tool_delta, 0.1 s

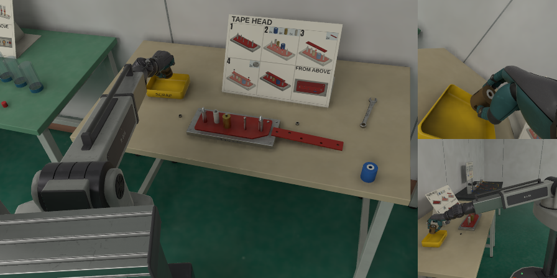R -268 959 1353, 15 90 41, 31 -43 84, 37, tips 15 19 122, 24 71 123, 7 71 123, -8 28 64, -17 30 57. Base. Camera 1058, -7 71 70, 100 10 0

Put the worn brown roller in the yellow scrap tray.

R500499503500500500485t502522494i498490498m500491497r500500499l500500501
